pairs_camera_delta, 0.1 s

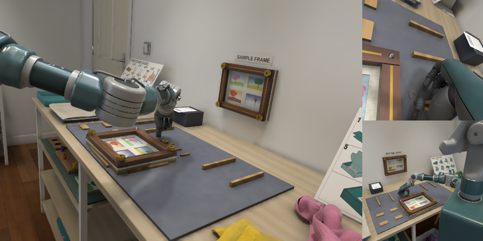R -92 61 1060, -11 95 28, -12 -29 95, 12, tips 18 28 107, 17 66 108, 6 44 74, -10 40 66, -22 39 60. Base. Camera 1188, 10 -96 -27

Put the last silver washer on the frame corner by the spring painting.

position x=+0 y=+3 z=+1 rotation rx=+0.1 ry=+0.2 rz=-0.5 thumb thumb_x=+0 thumb_y=+0 thumb_z=+0 index index_x=+0 index_y=+0 index_z=+0 middle middle_x=+0 middle_y=+0 middle_z=+0 ring ring_x=+0 ring_y=+0 ring_z=+0 little little_x=+0 little_y=-1 little_z=+0 | base forward=+0 left=+0 turn_left=+0.0
